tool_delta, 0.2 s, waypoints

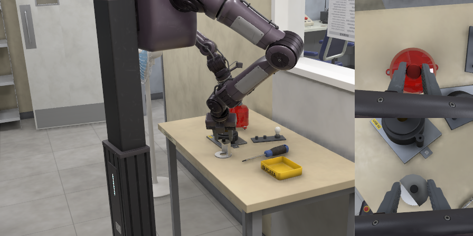R 146 620 1649, 12 85 51, 97 1 -25, 44. L 243 571 1961, 46 88 8, 17 0 -98, 25. Base. Camera 1476, -2 31 95, 100 5 0

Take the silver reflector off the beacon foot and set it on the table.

R500500497500500500500 L500500499500500500476 B500500500
